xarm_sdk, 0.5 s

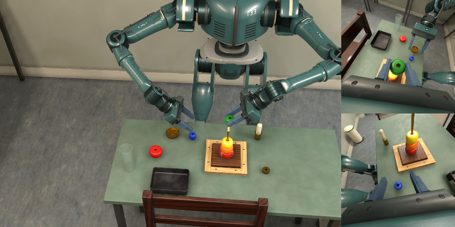R 423 -162 120, 3 73 -68, 100 -4 -1, 62. L 504 -5 240, 8 -73 -68, -99 -11 -1, 37. Base. Camera 1668 -62 1464, -69 -10 -72, -11 99 -3
right.set_servo_cartesian([423.2, -161.6, 119.8, -179.5, -47.2, 87.2])
right.set_gripper_position(478)
left.set_servo_cartesian([504.5, -4.8, 239.7, -179.2, -47.0, -84.5])
left.set_gripper_position(287)
base.move(0.0, 0.0, 0.0)

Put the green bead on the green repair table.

right.set_servo_cartesian([484.4, -82.9, 138.0, -179.3, -47.1, 82.6])
left.set_servo_cartesian([492.4, 85.7, 228.1, -179.3, -46.8, -82.0])
left.set_gripper_position(222)
base.move(0.0, -0.2, 0.0)
